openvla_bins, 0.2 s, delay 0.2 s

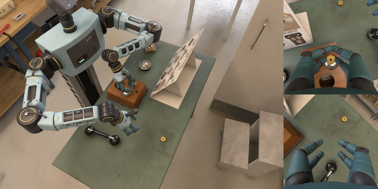R -45 152 1027, 45 36 82, 30 80 -51, 36, tips 19 -26 131, 19 26 131, -19 26 131, -19 -27 131. L -68 -29 1138, 41 74 54, -68 64 -36, 0, tips 19 8 127, 19 -4 125, -19 -17 130, -19 18 130. Base. Camera 1953, -5 -53 -85

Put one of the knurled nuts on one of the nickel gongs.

128 128 128 128 128 128 83 128 128 128 128 128 128 128 128 128 128 128 128 127 129 131 128 128 128 18 128 124 127 128 134 126 128 134 126 128 122 126 128 128 128
